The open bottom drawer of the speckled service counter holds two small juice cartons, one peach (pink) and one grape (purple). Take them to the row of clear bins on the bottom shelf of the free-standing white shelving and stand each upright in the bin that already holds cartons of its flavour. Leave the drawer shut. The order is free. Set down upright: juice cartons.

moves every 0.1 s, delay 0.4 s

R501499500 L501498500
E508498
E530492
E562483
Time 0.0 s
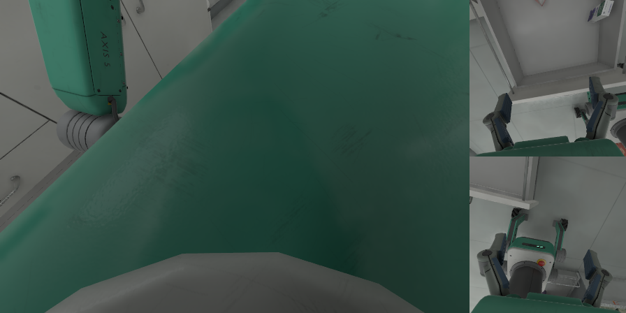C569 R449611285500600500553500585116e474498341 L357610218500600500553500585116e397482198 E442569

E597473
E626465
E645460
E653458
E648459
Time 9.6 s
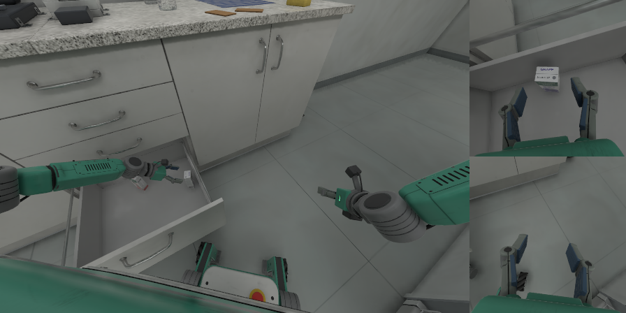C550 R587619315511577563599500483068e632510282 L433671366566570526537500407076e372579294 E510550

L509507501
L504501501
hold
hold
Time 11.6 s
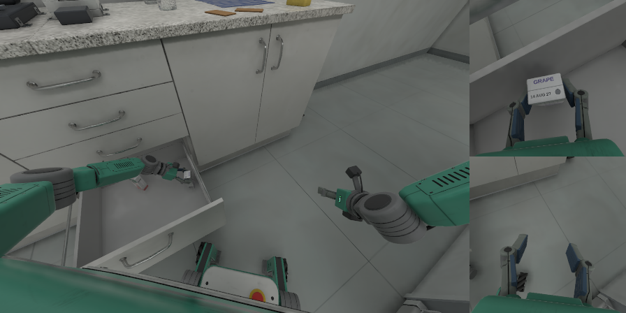C550 R587619315511577563599500483068e632510282 L441680367570570514520500402047e381585298 E510550

L507462485500486499500
L507464487500488499500
L507467489500490500500
L505470491500490500500e506457520
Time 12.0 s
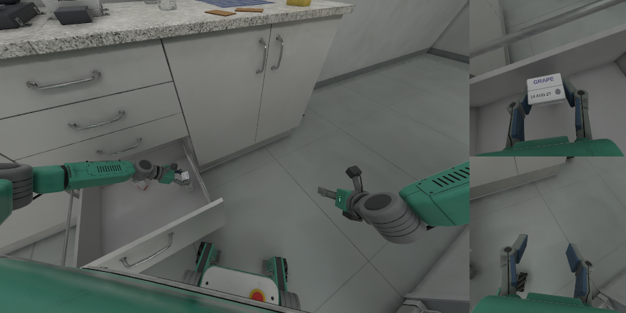C550 R587619315511577563599500483068e632510282 L443669359564571528540500408047e367570295 E510550

L506466490500489500500e507459516
R500498499 L506460487499486500500e508455514
Re498499501 L509451487500484501500e511452514
L511450487500483501500
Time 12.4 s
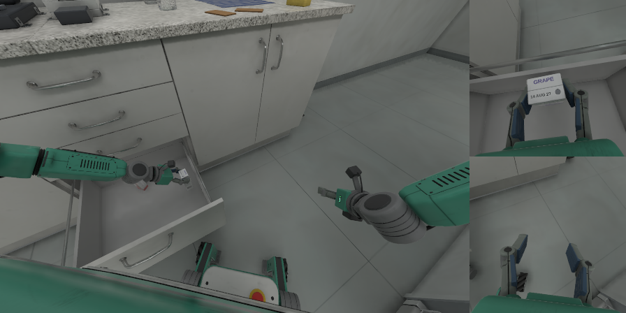C550 R587619315511577563599500483068e632510282 L445655354559571539555500417047e367549303 E510550

L512450488500483500500
L514449491500483500500
L515449492500483500500
L516449492500483500500e518467507
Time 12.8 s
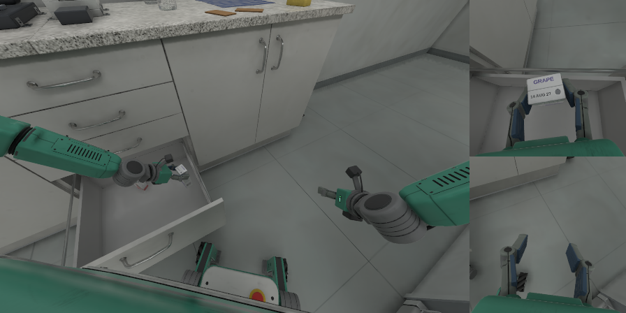C550 R587619315511577563599500483068e632510282 L447641349551571549570500428047e370535307 E510550

L513460493500487500500e515477505
L508478496501494500500
hold
hold
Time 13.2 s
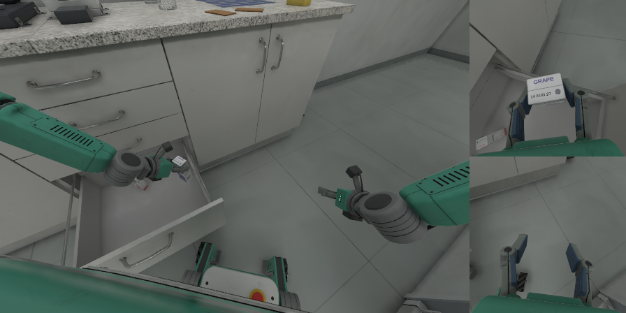C550 R587619315511577563599500483068e632509282 L452620345537571560585500448047e375519310 E510550

hold
hold
hold
B500501506
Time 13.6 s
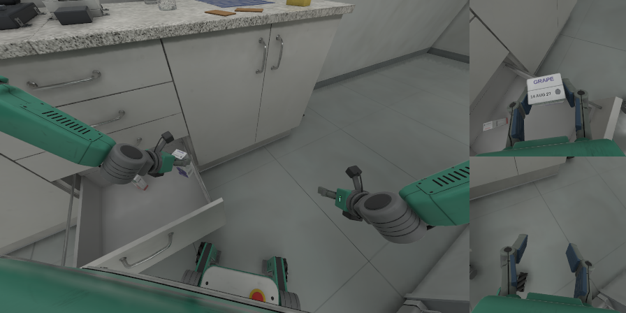C550 R587619315511577563599500483068e632510282 L455610343529571564591501458047e378513311 E510550

B499503517
B498505531
B497506544
R499498500 B496508555
B495510564
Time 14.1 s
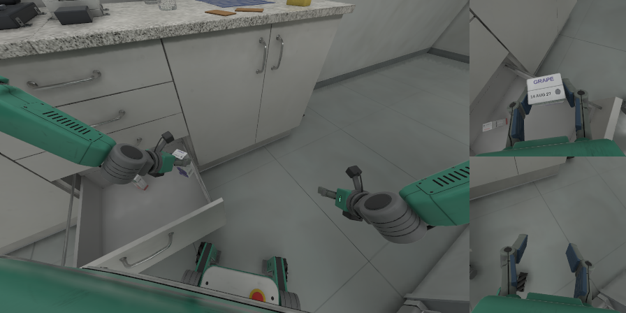C550 R587619315510577563599500483068e631510283 L455610344529571564591500458047e376513310 E510550

B494511571
B494511576
B494511579
B494512581
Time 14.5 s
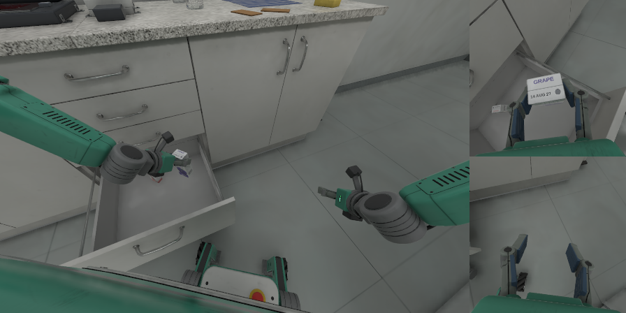C550 R587619315510577563599500483068e631509282 L455610344529571564591500458047e377513311 E510550

B494512580
B494511575
B495510569
B496509560
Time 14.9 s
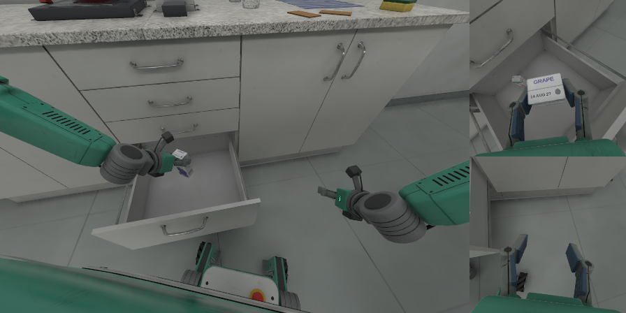C550 R587619315511577563599500483068e629509286 L455610344530571564591500458047e374513307 E510550

B496507550
B497506539
B498504527
B499502514
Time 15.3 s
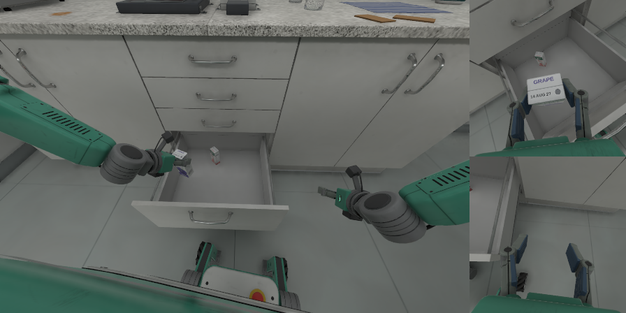C550 R587619315511577563599500483068e630509285 L455610344530571564591500458047e376514308 E510550

B500501508
B501502513
B502504526
B503507539
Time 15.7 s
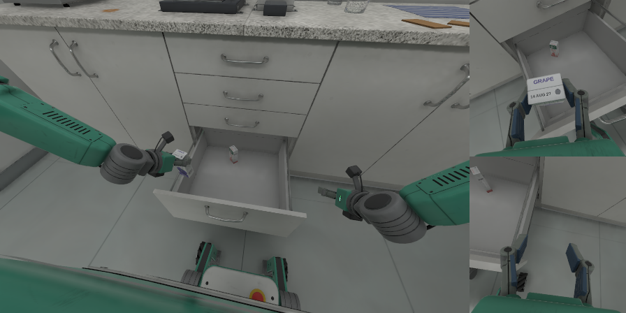C550 R587619315511577563599500483068e632509282 L455611343530571564591500458047e378513310 E510550

B503509551
B504511561
B504512569
B505513575
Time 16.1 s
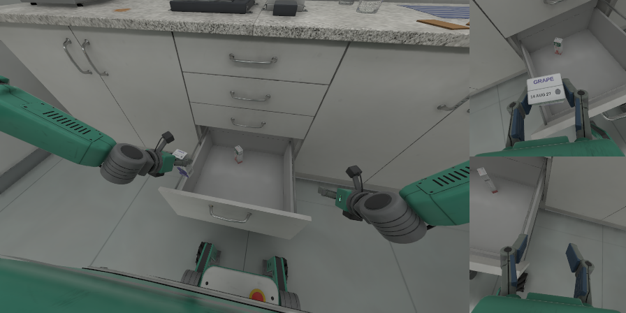C550 R587619315510577563599500483068e631510282 L455610344529571564591501458047e377513311 E510550

B504513579
B504513580
B504513579
B505513577
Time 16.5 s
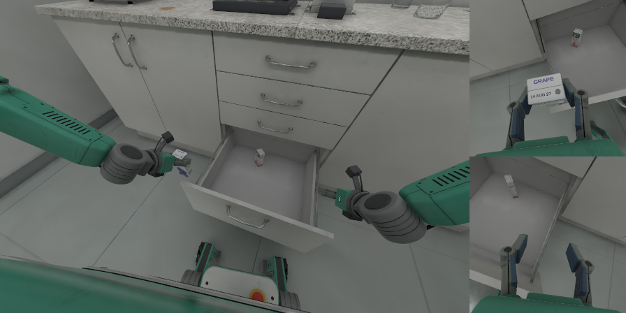C550 R587619315510577563599500483068e631509282 L455610344529571564591500458047e377513311 E510550

B505512573
B504511565
B503510556
B502508545
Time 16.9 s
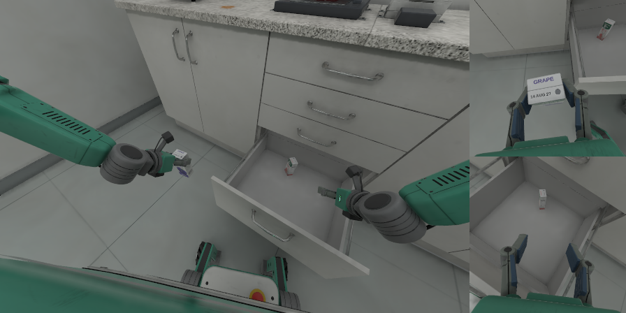C550 R587619315511577563599500483068e632509282 L455610344530571564591500458047e378513311 E510550

B502505533
B501503520
hold
hold
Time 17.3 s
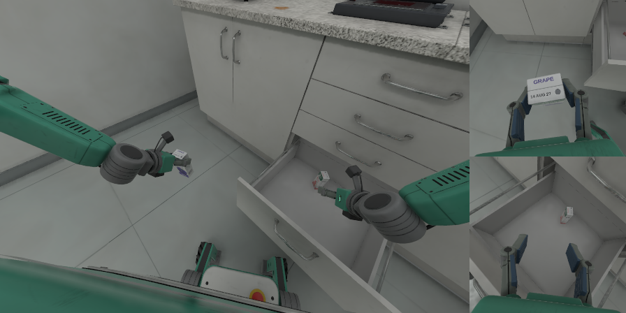C550 R587619315511577563599500483068e632509282 L455610344530571564591500458047e378513311 E510550

hold
hold
hold
R514512508501500500500 L503508494500498500500
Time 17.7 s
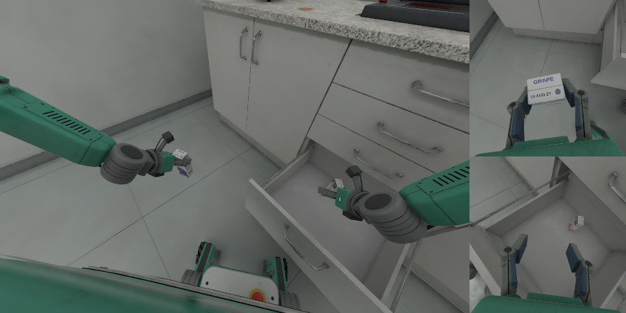C550 R587619315511577563599500483068e632509282 L455610344530571564591500458047e378513311 E510550

R527525516501499500500 L507518489500496500500
R535533520502499500500 L509523486500495500500
R535531520 L509522486500495500500
R534531520502499499500 L509522486500495500500
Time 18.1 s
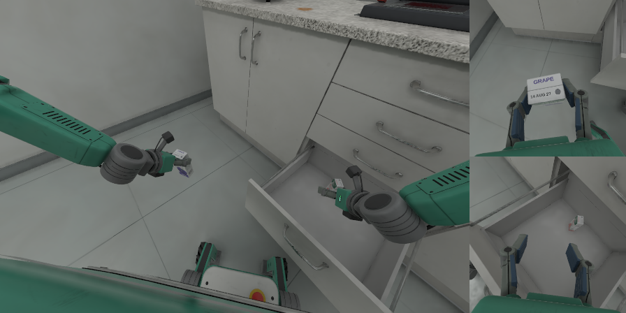C550 R587619315511577563599500483068e632509282 L455610344530571564591500458047e378513311 E510550

R534531520502499499500 L508523487500495500500e519530514
R534531520502499500500 L508523487500495500500e518531512
R534530520502499500500 L508523486500495500500
R534530520e508530494 L508523486500495500500
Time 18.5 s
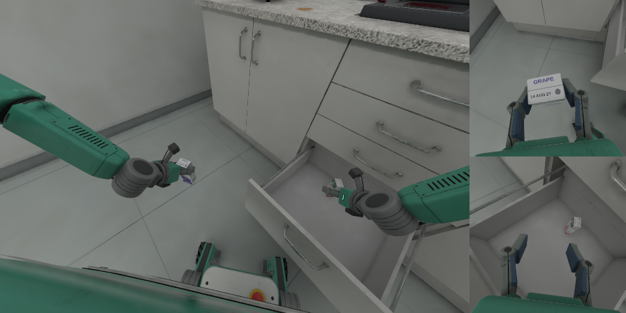C550 R601632324510575565599500484068e638520280 L458621338525571566594500465047e387526319 E510550

R534530520502499500500e507530495 L508523487500495500500
R533530520502499500500e503531497 L508522487500495500500
R533530520502499500500e502532496 L508522487500495500500
R533530520502499500500e501535495 L507523486500494499500
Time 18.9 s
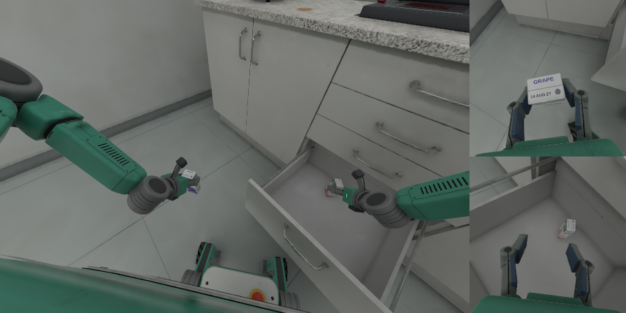C550 R613645331510573567599500486068e641528278 L461630334520571568596500471047e392536323 E510550

R531527519502499499500e499534495 L507521487500495499500
R519518511e499524496 L504514491500497500500
Re499509499 L502503497
hold
